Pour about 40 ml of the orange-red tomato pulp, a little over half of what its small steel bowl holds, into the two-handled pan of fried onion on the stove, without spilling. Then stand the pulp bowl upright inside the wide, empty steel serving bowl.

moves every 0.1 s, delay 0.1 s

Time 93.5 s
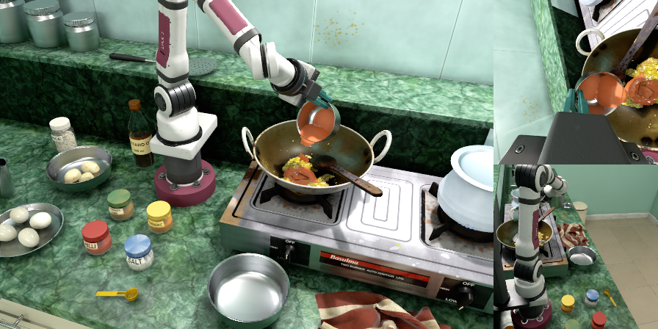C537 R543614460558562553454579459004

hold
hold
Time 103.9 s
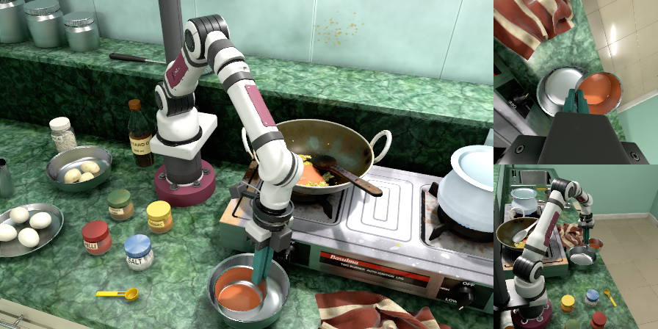C537 R503665379487599491426484434004

hold
hold
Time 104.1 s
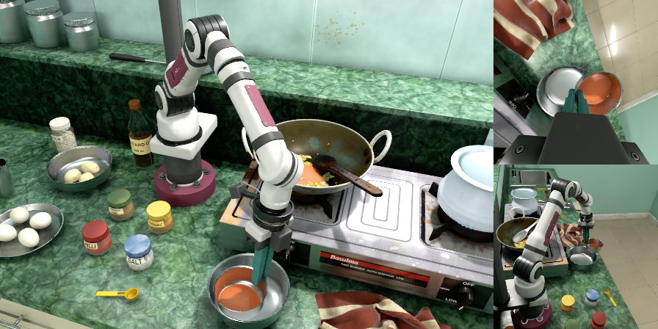C537 R503665379487599491426484434004

hold
hold
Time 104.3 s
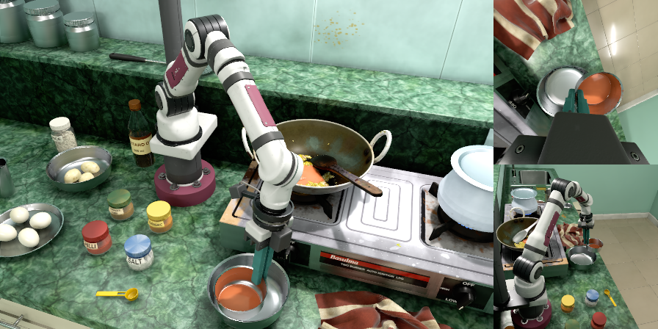C537 R503665379487599491426484434004

hold
hold
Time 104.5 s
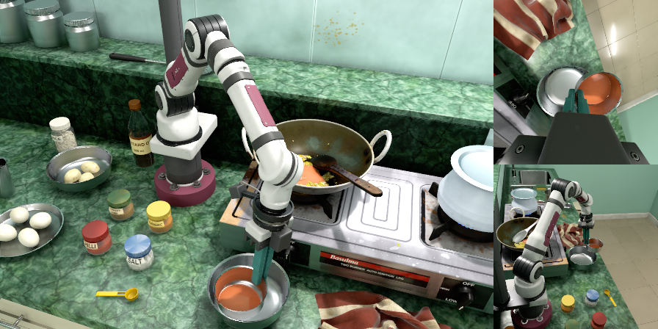C537 R503665379487599491426484434004

hold
hold
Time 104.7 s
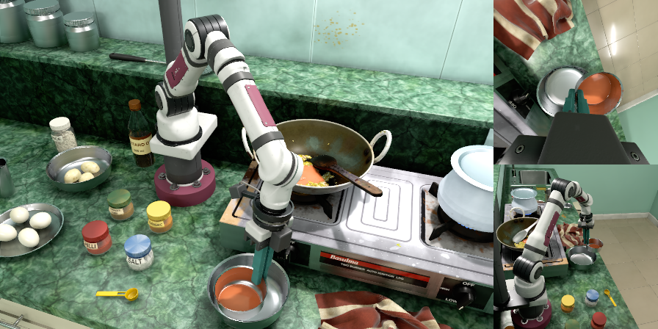C537 R503665379487599491426484434004

hold
hold
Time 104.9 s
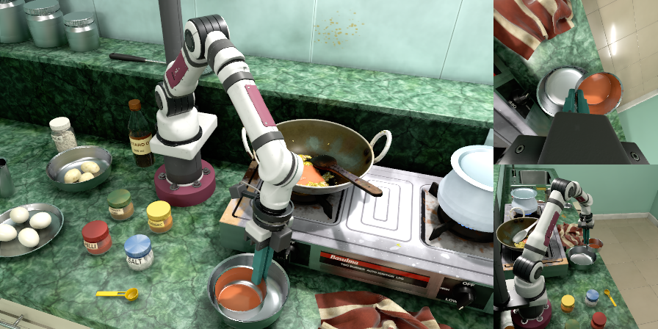C537 R503665379487599491426484434004

hold
hold
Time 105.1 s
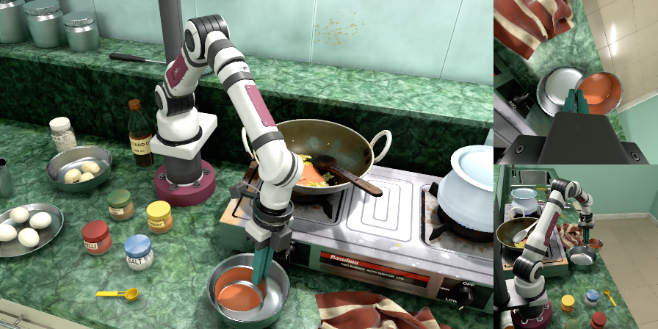C537 R503665379487599491426484434004

hold
hold
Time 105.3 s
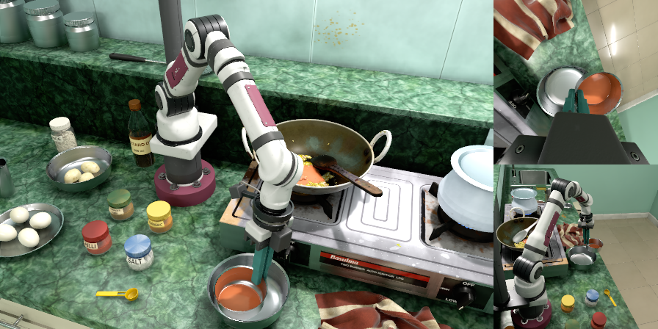C537 R503665379487599491426484434004

R501500505
R502500511
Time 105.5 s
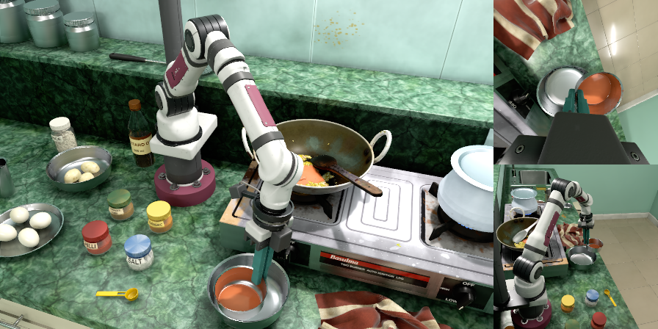C537 R503665379487599491426484434004

R503502521
R503506528
